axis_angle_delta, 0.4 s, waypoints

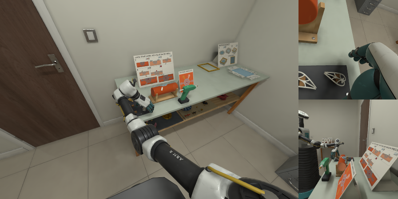R 601 -185 51, 14 0 -99, -44 -89 -6, 96, tips 15 -12 123, 21 106 124, 4 106 125, -13 106 122, -28 101 104. Base. Camera 122 -31 594, 68 -27 -68, -34 -94 3

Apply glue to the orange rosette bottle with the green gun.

position: -0.5 -5.8 1.2; rotation: -0.12 -0.95 -0.30 8.9; gripper: 7.8; thumb: 0.0 1.4 0.1; index: 0.0 -1.4 0.0; middle: 0.0 -1.2 0.0; ring: 0.0 -1.2 -0.1; little: 0.0 -0.7 0.3
base: 0.0 0.0 0.0
